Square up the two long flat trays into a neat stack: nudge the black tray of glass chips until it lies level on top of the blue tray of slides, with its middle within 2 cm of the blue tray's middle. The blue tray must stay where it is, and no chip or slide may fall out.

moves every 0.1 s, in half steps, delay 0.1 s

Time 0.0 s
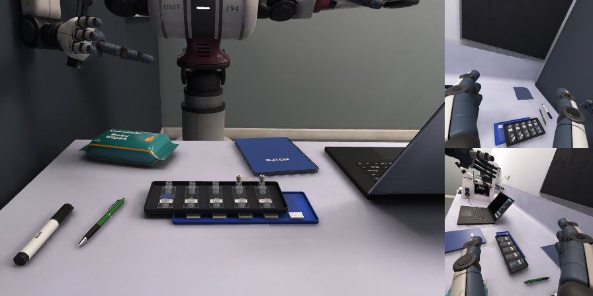C522 R452518413587508451456465417126t500425645i523574647m500574647r477574647e405436458 L550486409467507406408477531126t500576645i523426647m500426647r477426647e630481515

hold
R501502498499500502500
R503510490496502507500
R506522479491502516500e502506494
R510534466488504526500e500508494
R511546451483504537500e500510492
R514558439480504546500e506514487
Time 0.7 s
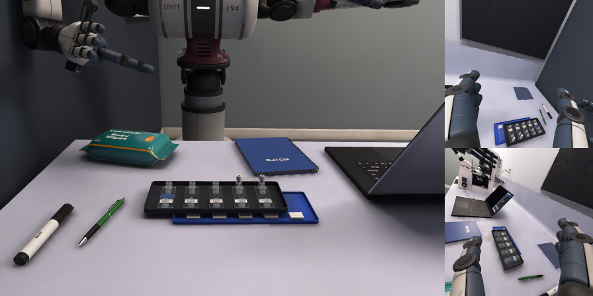C522 R454523407584516448460453421126t500425645i523574647m500574647r477574647e406437457 L550486409466507406408477531126t500576645i523426647m500426647r477426647e630481515

R514564431478506554500e508516486
R516568427478504560500e513514485
R516568427481500563500e513518483
R516566432484498566500e513520483
R518562439491494566500e513520485
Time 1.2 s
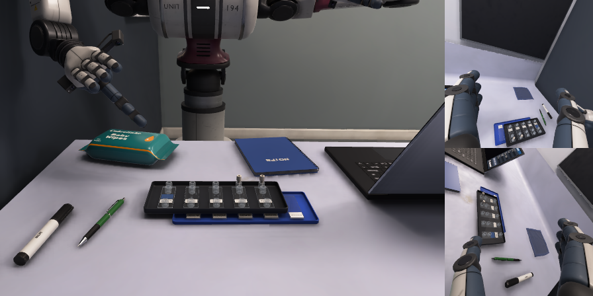C522 R458541389568544441491426434126t500425645i523574647m500574647r477574647e409443452 L550486409467507406408477531126t500576645i523426647m500426647r477426647e630480515

R521556452497490564500e515518486
R523548465502486557500e515522484
R527542481508482550500e515522484
R529534494514478544500e513522485
R530526505516476536500
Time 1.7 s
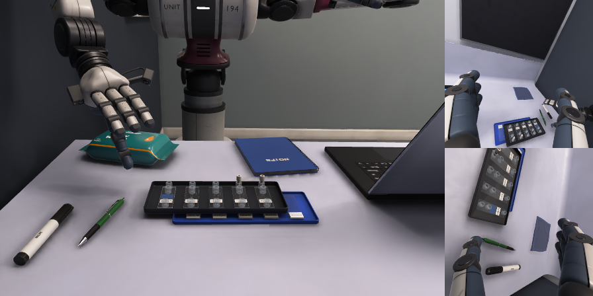C522 R463555379544574449538433436126t500425645i523574647m500574647r477574647e411449448 L550486409466507406408477531126t500576645i523426647m500426647r477426647e630481515

R529516513517476528500e514516489
R528510519515478519500
R526506518515480513500
R517504513510484509500e504512493
R510502507505490506500
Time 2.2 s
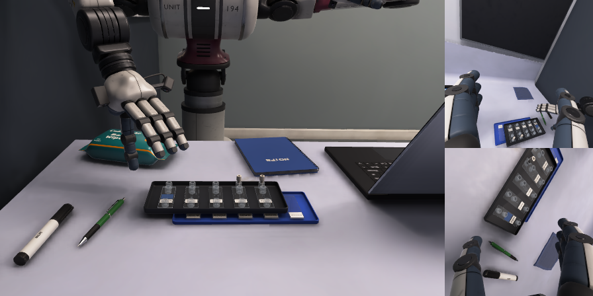C522 R470559383536588468563452439126t500425645i523574647m500574647r477574647e413453446 L550486409467507406408477531126t500576645i523426647m500426647r477426647e630481515

R505500504
R499500502502500501500
hold
R500500500
hold
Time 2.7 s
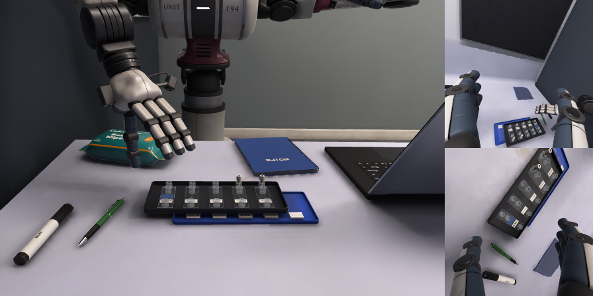C522 R471559384535589471565454440126t500425645i523574647m500574647r477574647e414453446 L550486409466507406408477531126t500576645i523426647m500426647r477426647e630481515

R501508498
R501522498
R503534497
R508540494
R512540493
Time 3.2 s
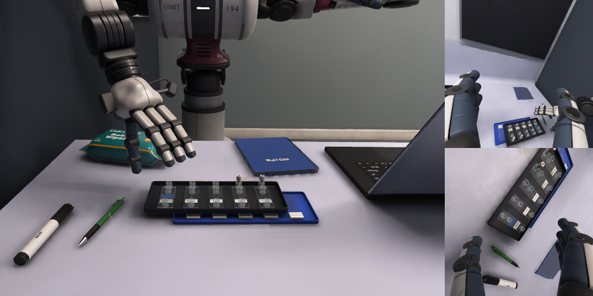C522 R472564383535589471565454439126t500425645i523574647m500574647r477574647e416457443 L550486409467507406408477531126t500576645i523426647m500426647r477426647e630481515

R519530493
R523518492
R525508493
R526502491
R526500491
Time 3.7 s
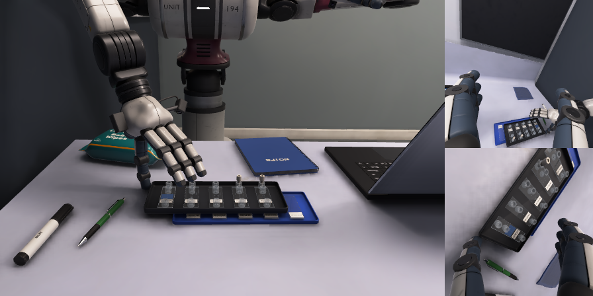C522 R477570382535589471565454440126t500424645i523574647m500574647r477574647e421462441 L550486409467507406408477531126t500576645i523426647m500426647r477426647e630481515

R528500492
R528500490
R528500490
R528502490
R528502492
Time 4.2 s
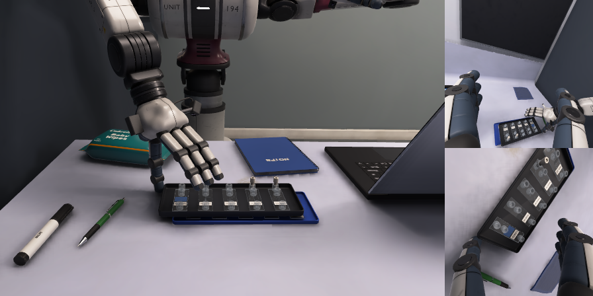C522 R484570379535589471565454440126t500424645i523574647m500574647r477574647e427464440 L550486409467507406408477531126t500576645i523426647m500426647r477426647e630481515

R526500491
R519500493
R514500496
R509500497
hold
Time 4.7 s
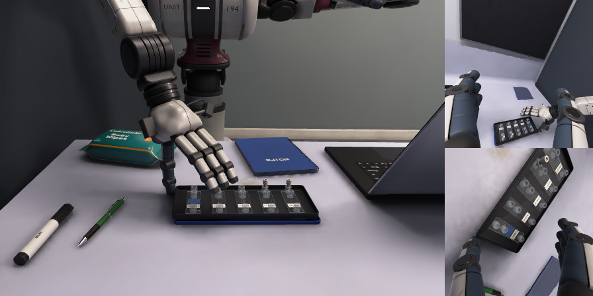C522 R490570377535589471565454440126t500424645i523574647m500574647r477574647e430466440 L550486409466507406408477531126t500576645i523426647m500426647r477426647e630481515

hold
R500500500
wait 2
R493498502
R484496506
R478480510
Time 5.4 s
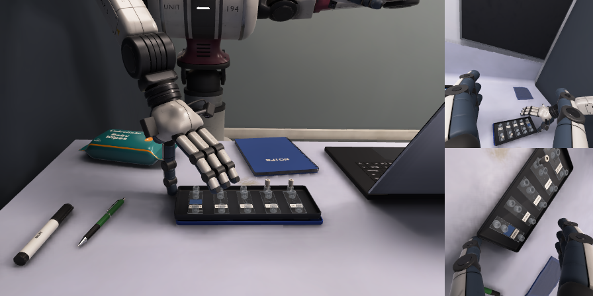C522 R488570378535589470565454440126t500424645i523574647m500574647r477574647e429465440 L550486409466507406408477531126t500576645i523426647m500426647r477426647e630481515

R475460513
R468434517
R459420525
R455412532
R454414536
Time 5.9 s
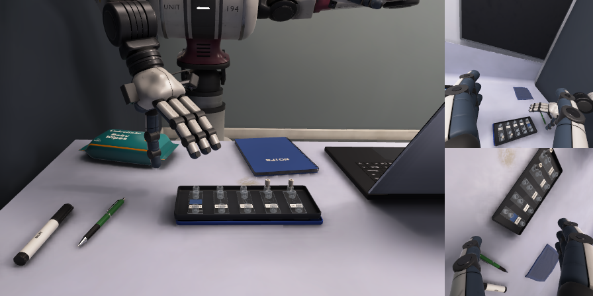C522 R479553383536588470565453440126t500424645i523574647m500574647r477574647e420449447 L550486409466507406408477531126t500576645i523426647m500426647r477426647e630481515

R459426532
R469444526
R483468516
R492488506
hold
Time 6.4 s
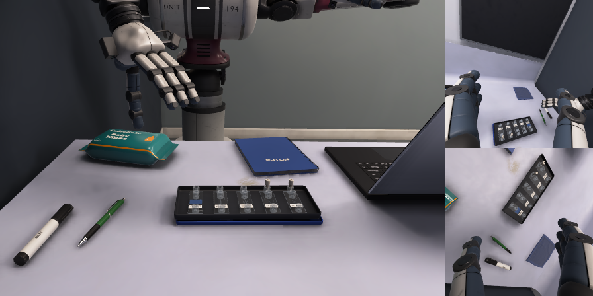C522 R472540389535589470565454440126t500424645i523574647m500574647r477574647e412439454 L550486409466507406408477531126t500576645i523426647m500426647r477426647e630481515

hold
hold
hold
hold
hold
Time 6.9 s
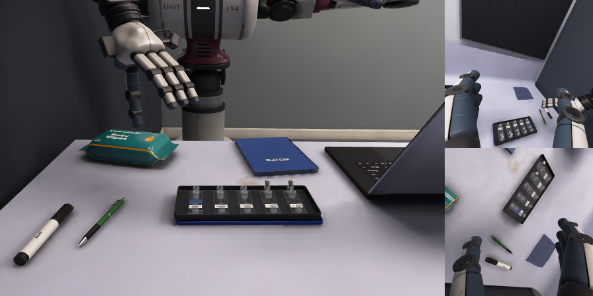C522 R472540389535589471565454440126t500424645i523574647m500574647r477574647e412439454 L550486409466507406408477531126t500576645i523426647m500426647r477426647e630481515

hold
hold
hold
